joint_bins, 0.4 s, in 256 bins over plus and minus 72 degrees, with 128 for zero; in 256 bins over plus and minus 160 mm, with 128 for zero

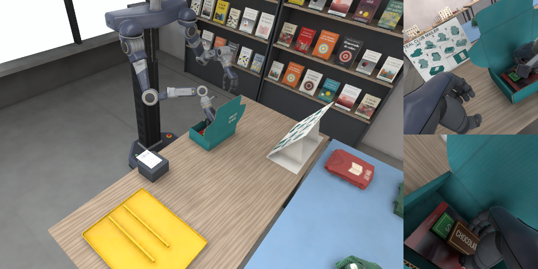R joints 1 34 -52 72 -10 -73 46, 563 -22 55, 7 -18 -98, 100 4 6, 46, tips 13 13 124, 21 74 126, 4 75 125, -13 71 122, -28 69 109. L joints 80 36 -78 117 44 -74 17, 458 219 194, 6 -27 -96, -99 8 -9, 34, tips 15 -22 125, 21 -71 125, 4 -71 125, -13 -72 122, -27 -74 109. Torso joints 649. Base. Camera 1303 -1011 1088, -48 58 -66, 73 68 7

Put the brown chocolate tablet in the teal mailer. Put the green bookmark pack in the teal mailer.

128 128 128 128 128 128 128 183 127 93 135 128 159 132 128 149 131 128 144 131 128 139 128 128 128 128 128 128 128 128 88 128 128 128 128 128 128 128 128 128 128 128 128 128 128 128 128 128 128 128
